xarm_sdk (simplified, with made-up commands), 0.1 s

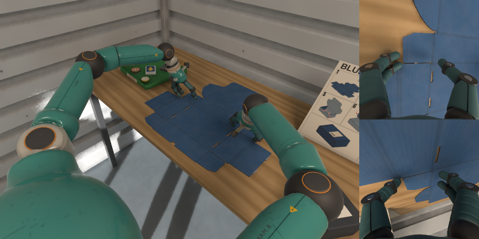R 702 36 829, 41 25 -87, -4 96 26, 77, tips 0 -47 145, 12 48 147, -12 48 147. L 702 363 831, 32 -23 -92, 3 -97 25, 77, tips 0 49 145, 12 -47 147, -12 -44 146. Base. Camera 96 -256 1424, 51 56 -65, 74 -67 0
right.set_servo_cartesian([702.0, 35.9, 829.3, 163.4, 24.2, 175.2])
right.set_gripper_position(522)
right.move_thumb(0.0, -47.0, 145.4)
right.move_index(11.5, 47.6, 146.8)
right.move_middle(-11.5, 47.6, 146.8)
left.set_servo_cartesian([702.3, 362.6, 830.8, 164.8, -17.8, 6.2])
left.set_gripper_position(521)
left.move_thumb(0.0, 49.0, 145.4)
left.move_index(11.5, -47.0, 146.9)
left.move_middle(-11.5, -43.9, 145.9)
base.move(0.0, 0.0, 0.0)

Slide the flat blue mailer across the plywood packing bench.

right.set_servo_cartesian([664.4, 35.1, 823.2, 163.0, 23.2, 174.8])
right.set_gripper_position(544)
right.move_thumb(0.0, -49.2, 145.6)
right.move_index(11.5, 47.9, 146.8)
right.move_middle(-11.5, 47.9, 146.8)
left.set_servo_cartesian([664.5, 361.4, 824.8, 164.3, -17.1, 6.6])
left.set_gripper_position(540)
left.move_thumb(0.0, 48.3, 145.1)
left.move_index(11.5, -47.4, 146.9)
left.move_middle(-11.5, -50.4, 146.9)
base.move(-0.1, 0.0, 0.0)
